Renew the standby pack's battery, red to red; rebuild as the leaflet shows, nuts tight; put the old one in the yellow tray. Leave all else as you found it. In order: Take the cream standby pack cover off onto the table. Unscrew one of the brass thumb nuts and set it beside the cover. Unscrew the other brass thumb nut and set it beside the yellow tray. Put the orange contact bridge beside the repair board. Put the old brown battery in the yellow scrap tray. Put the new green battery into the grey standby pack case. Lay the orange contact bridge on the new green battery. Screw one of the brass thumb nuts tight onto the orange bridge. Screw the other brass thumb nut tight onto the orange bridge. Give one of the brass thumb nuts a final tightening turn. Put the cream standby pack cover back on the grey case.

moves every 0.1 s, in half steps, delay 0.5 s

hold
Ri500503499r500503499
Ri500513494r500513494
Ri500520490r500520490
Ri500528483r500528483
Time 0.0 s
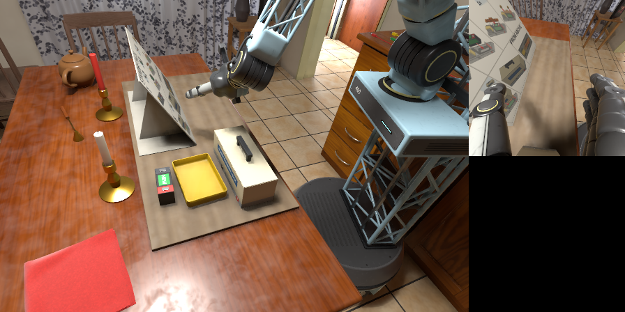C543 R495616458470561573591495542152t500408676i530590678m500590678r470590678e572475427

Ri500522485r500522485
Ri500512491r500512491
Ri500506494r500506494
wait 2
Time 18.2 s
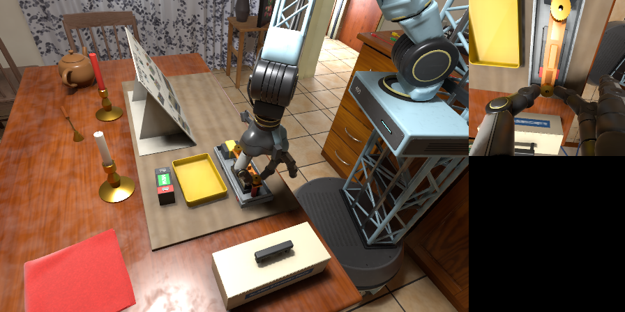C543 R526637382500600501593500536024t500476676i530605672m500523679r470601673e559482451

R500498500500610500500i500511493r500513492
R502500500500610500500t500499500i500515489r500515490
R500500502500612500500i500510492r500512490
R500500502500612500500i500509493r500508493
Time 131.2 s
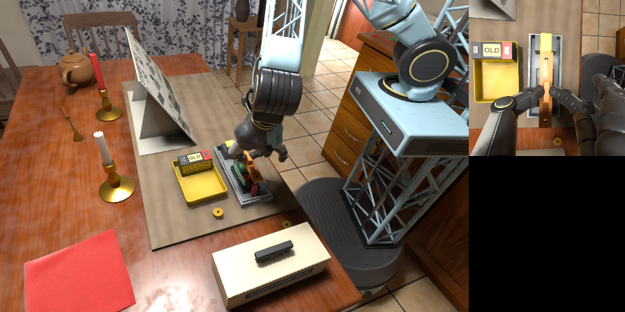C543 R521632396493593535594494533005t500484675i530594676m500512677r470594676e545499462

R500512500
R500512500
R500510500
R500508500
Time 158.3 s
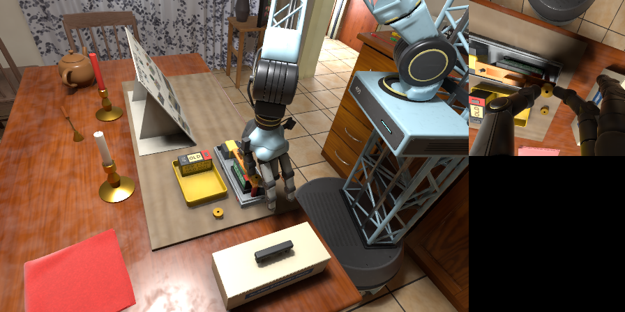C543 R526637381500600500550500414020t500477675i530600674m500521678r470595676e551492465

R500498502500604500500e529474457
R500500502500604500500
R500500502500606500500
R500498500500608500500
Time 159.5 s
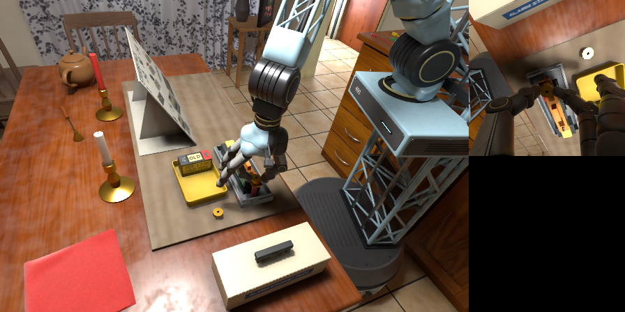C543 R526637381500600500401500513020t500477675i530597676m500521678r470595677e569476436

R500498502500432500500i500501500
R500498500500404500500t500499500
R500498498500392500500t500499500m500500499e473514547
R500498500500390500500t500497500m500502500
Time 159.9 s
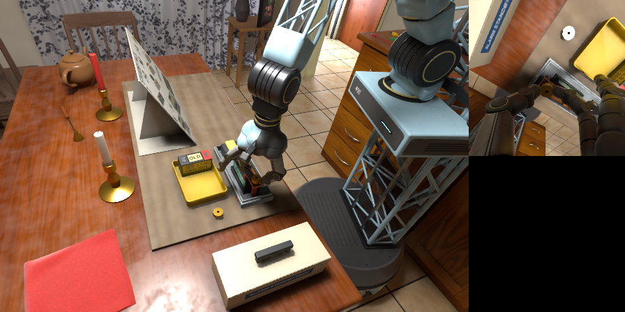C543 R526637381500600500419500558021t500477675i530596676m500521678r470595677e573474430

R500500502500390500500t500498500
R500500500500390500500m500502500e469522550
R500500500502392500500i500510494m500502500r500511494
R498500502500396500500t500499500i500516491r500517491
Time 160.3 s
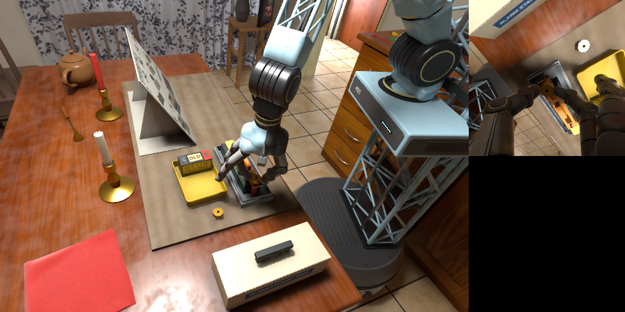C543 R526637381500600500401500511025t500475675i530597676m500523678r470595677e570475434

R500500500500398500500i500520487r500517490e467528550
R500500500500396500500i500515490r500516489
R500502500502396500500t500499500i500506495r500514490
R500502500502398500500i500506495r500511491e469534546
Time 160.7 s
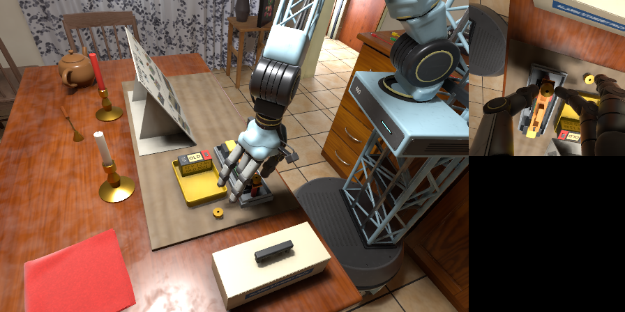C543 R526637381500600500422500437029t500473676i530597676m500525678r470595677e565478444

R500500500500402500500
R498500502500402500500r500503497
R500500500500402500500i500505496e473540543
R500500498502402500500i500505496
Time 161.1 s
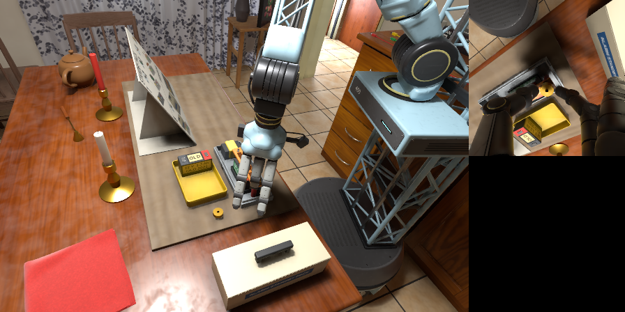C543 R526636382500600500485500401031t500472676i530616665m500526678r470615665e558483454

R498500500502404500500i500505496e472542541
R500500500500404500500i500504496
R500504500500406500500
R500504500500406500500t500501500m500498500e475542533
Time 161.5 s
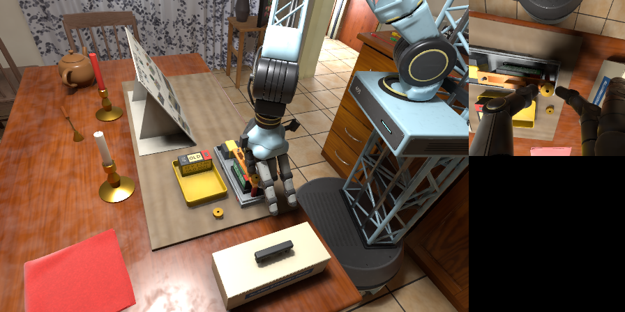C543 R526636382500600500553500415031t500472676i530618663m500526678r470624657e553490463

R502504500500408500500t500505500m500494500
R500502500500408500500e479542530
R500500500500420502500m500494500
R500500500500440502500t500501500m500496499
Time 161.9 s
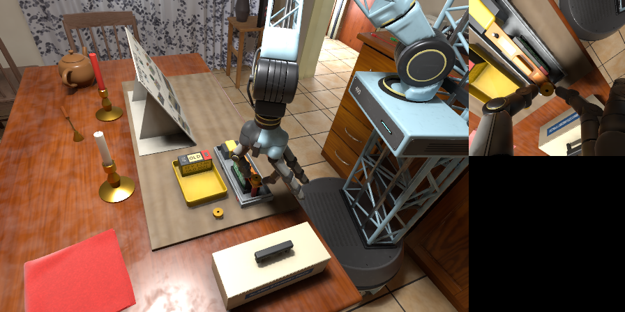C543 R526637381500600500595500468031t500472676i530622660m500526678r470624657e547499472

R500500500t500506498i500502498m500489496r500496503
R500500500502508500500t500511496i500498502m500481492r500494505e498502500
R500500500500542500500t500512495i500494505m500479491r500492506
R500500500500570500500t500513496i500493505m500479492r500492506
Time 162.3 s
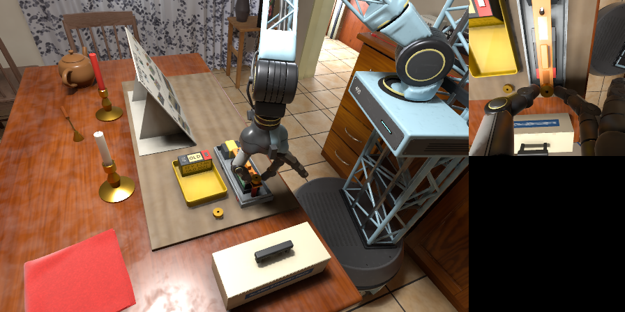C543 R526637382500600500594500533024t500475676i530620661m500523679r470624657e542507478

R500498500500586500500i500492505r500492506
R500498500500594500500i500494504r500492505e519462470
R500498500498596500500i500492505r500492505
R500500502498596500500i500492505r500492505
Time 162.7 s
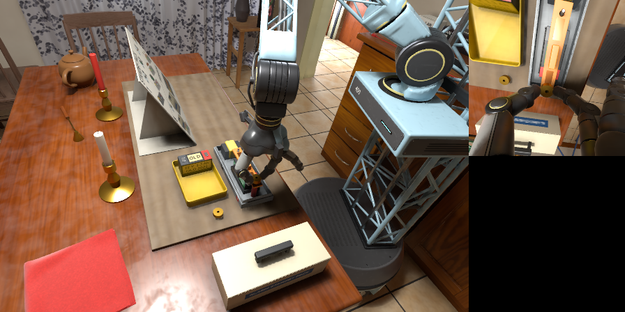C543 R526637381500600500590500544021t500476675i530618663m500521678r470620660e541510480

R500498500500594500500i500493504r500493504
R500498500500596500500i500495503r500494504e522462465
R500498500498598500500i500496502r500494504
R500500502498598500500i500496502r500494503
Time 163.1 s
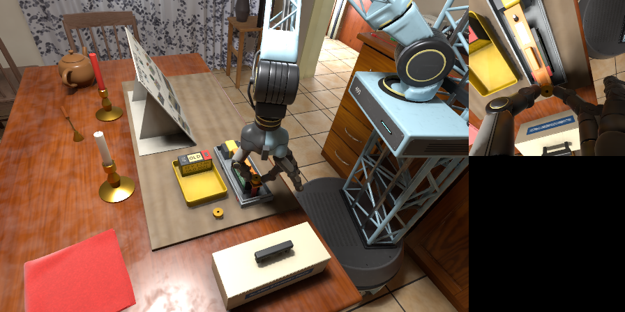C543 R526637381500600500599500485020t500477675i530610669m500521678r470610667e544503475

R500500500500598500500r500493504
R500498500500600498500
R500498500498600500500i500498501e526470459
R500500500498602500500
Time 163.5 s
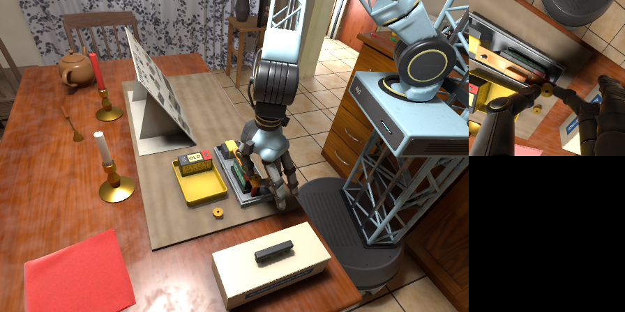C543 R526637381500600500567501426020t500477676i530602674m500521678r470602672e549495467

R502500500500604500500
R500498500500604500500
R500498500500604500500
R500498500498606500500e528478459
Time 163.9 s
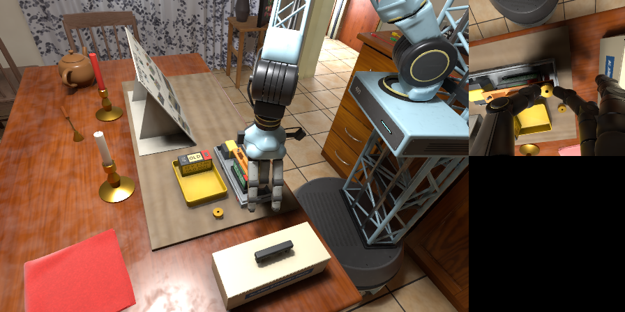C543 R526637381500600500503500400020t500477676i530599675m500521678r470596676e555487459

R500500500498608500500
R502500500500608500500
R502498500500608500500
R500498500500608500500e527486457
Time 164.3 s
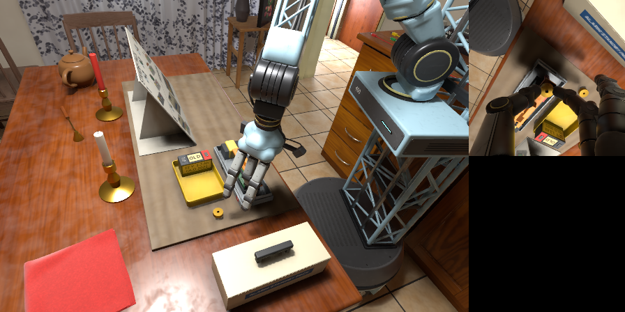C543 R526637381500600500435500424020t500477676i530597676m500521678r470595677e561481449

R500500502500606500500
R500500500500584500500
R502498500500556500500
R502498500500528500500
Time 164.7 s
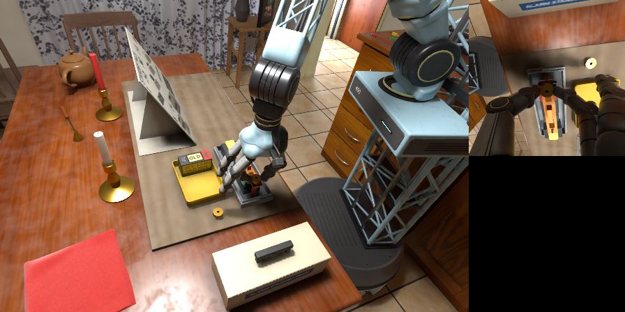C543 R526637381500600500400500490020t500477676i530597676m500521678r470595677e566477440

hold
hold
R500500500500484500500t500510496i500499500m500483493
R500500500500464500500t500504499m500493498
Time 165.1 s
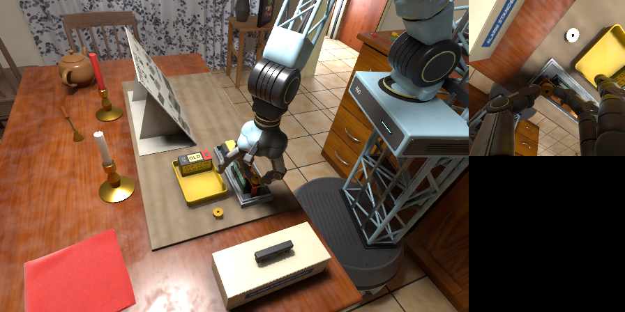C543 R526637381500600500416500554020t500477676i530597676m500521678r470595677e571474431

R500498500500434500500t500499500i500501500m500501500
R500496500500408500500i500501500e479510545
R500496502500392500500t500499500
R498498502500390500500t500499500m500500499
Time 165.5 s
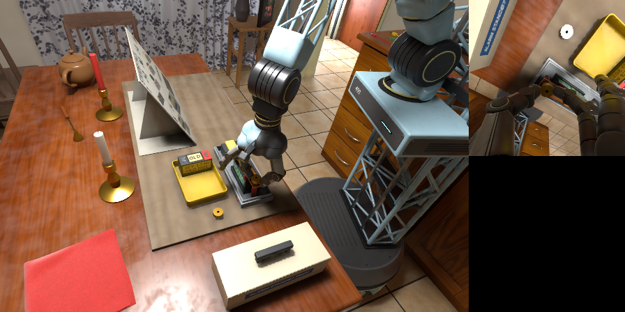C543 R526637381500600500420500560020t500477676i530597676m500521678r470595677e573474430

R500500500500390500500t500497500m500502500e469518550
R500502500500392500500t500496500m500504500
R498500502500394500500t500496500m500503500
R500500500500394500500t500498500i500509495r500510495e469526550
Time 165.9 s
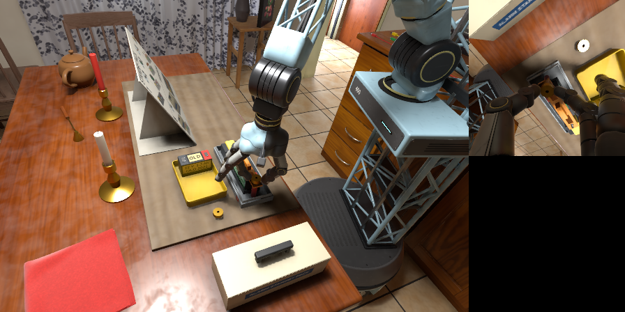C543 R526637381500600500401500513025t500476676i530598676m500523679r470595677e570475435

R500500500502396500500i500515491r500517491
R500500502502396500500i500520487r500522486
R500500500500398500500i500517487r500519487e469532550
R500500500500398500500i500512490
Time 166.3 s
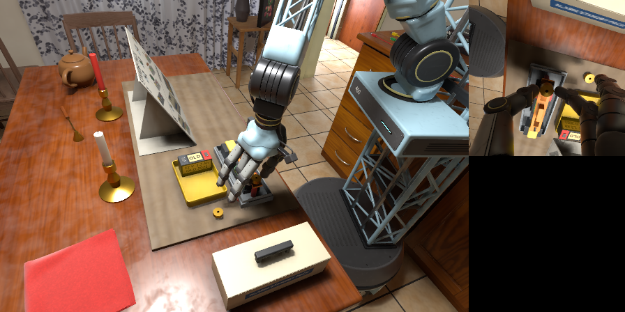C543 R526637381500600500420500439030t500473676i530598676m500526678r470595677e564479445

R498502500500400500500i500508494r500508493
R500500500502402500500e471538543
R500500500502402500500i500502498
R500500500500402500500
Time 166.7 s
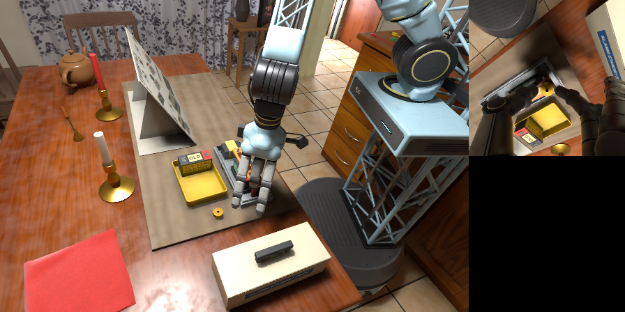C543 R526637381500600500483500401032t500471676i530614666m500527678r470613666e558483454

R500500500500404500500r500501499e474540539
R500502500500404500500i500501499
R500504500500406500500e474544535
R500504500502406500500t500502500m500498500
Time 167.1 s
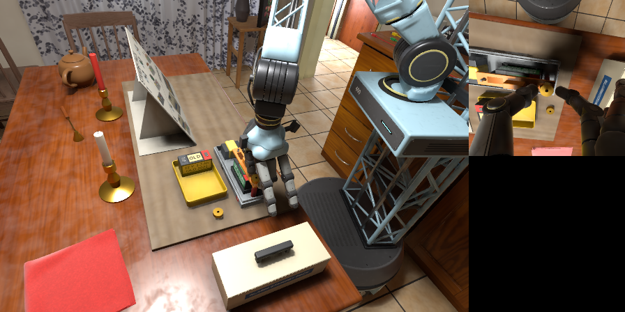C543 R526637381500600500551500414032t500471676i530624657m500527678r470623658e552491464

R500502500502406502500t500505500m500495500e477542529
R500500500500408502500t500505500m500495500
R500500500500418500500t500505500m500494500
R500500500500438500500t500502500m500499500
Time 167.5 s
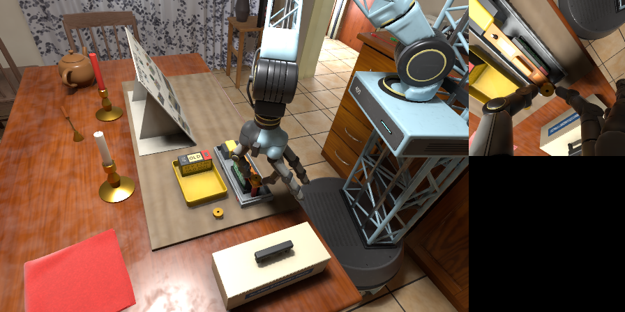C543 R526637382500600500594500467032t500471676i530624657m500527678r470624657e547499472

R500502498500468500500t500505498i500498502m500492497r500498502
R500500500500504500500t500509496i500496504m500484493r500495505e498504500
R500500500500540500500t500513495i500493506m500478491r500493506e505490491
R500500500500568500500i500492506r500492506
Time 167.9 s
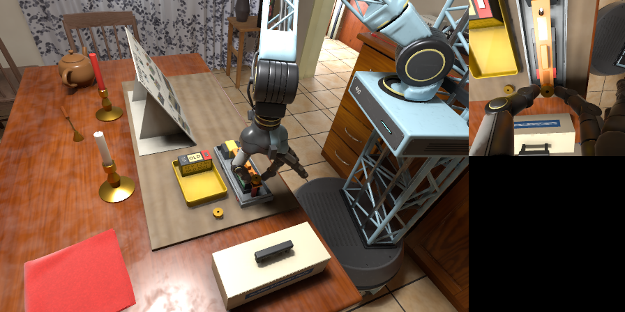C543 R526637382500600500595500531025t500475676i530625657m500523679r470624657e542507479

R500498500500586500500i500492506r500492506
R500498500500594500500i500492506r500492506e519460470
R500498500500596500500i500492505r500492505
R500498500498594500500i500492505r500492505
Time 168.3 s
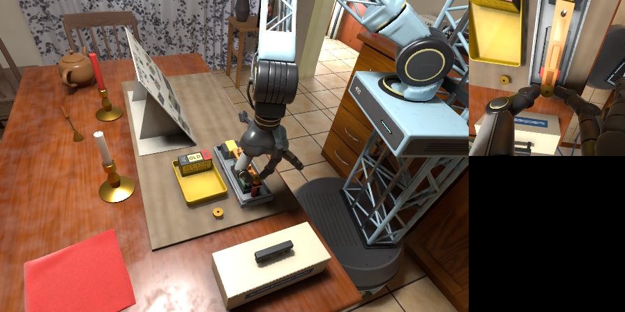C543 R526637381500600500589500545022t500477675i530622659m500522678r470622659e541510480

R500498498498594500500i500492505r500492505e523460467
R500498500498596500500i500492505r500492505
R500498500500598500500i500492505r500492505
R500498500500598500500i500491504e526464461
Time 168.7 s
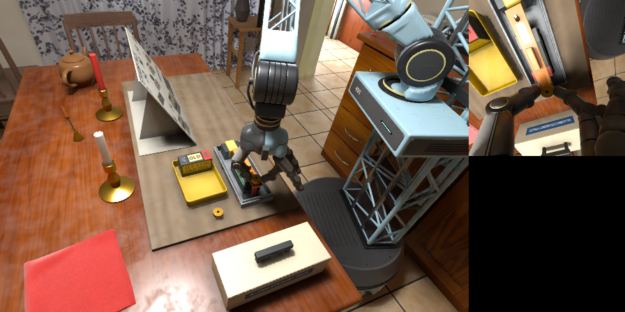C543 R526637381500600500599500486021t500477675i530613666m500521678r470612667e544504475

R500498500500598500500
R498498500498600500500
R500498500500600500500
R500498500500602500500e527470457
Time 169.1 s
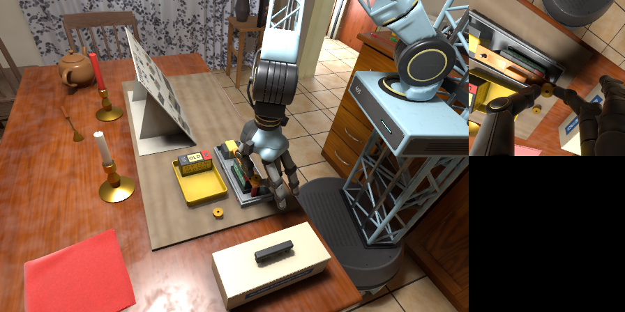C543 R526637382500600500568500427021t500477675i530603672m500521678r470602673e548496469

R498498500500604500500
R500498500498604500500
R500498500498604500500
R500498500500606500500e527476455
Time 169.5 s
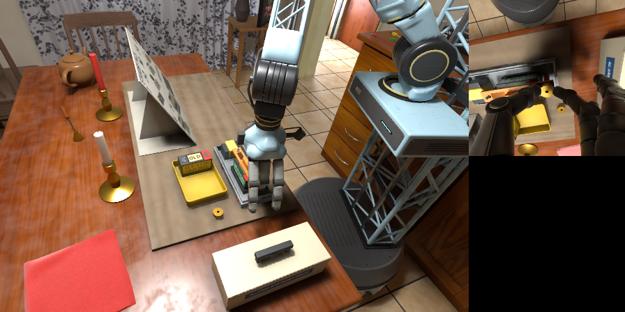C543 R526637381500600500505500400021t500477675i530595676m500521678r470598675e554488460

R500498500500608500500
R500498502500608500500
R500498502498608500500
R500498502500608500500
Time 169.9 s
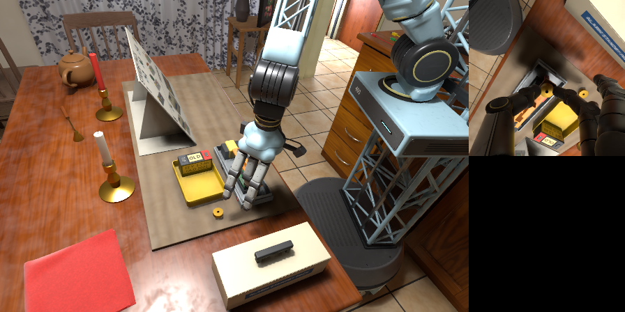C543 R526638381500600500437500423021t500477675i530595676m500521678r470598675e560482450

R500498500500608500500e525486457
R500498500500586500500
R500498502500560502500
R500498502500530502500
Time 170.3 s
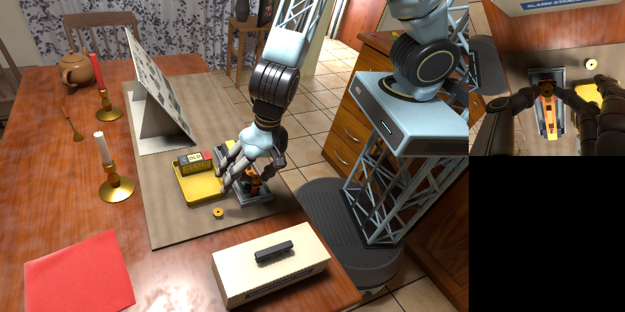C543 R526638381500600500401500488021t500477675i530595676m500521678r470598675e566477441

hold
R500498502500502500500i500499501m500482493
Rt500510497m500486495
Rt500511496m500484494
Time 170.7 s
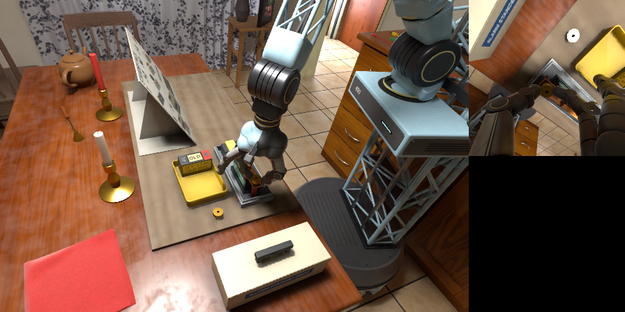C543 R526638381500600500415500553021t500477675i530595676m500521678r470598675e571475432

Rt500507498m500490497
Rt500501500i500501499m500498500
Rt500499500m500501500
hold
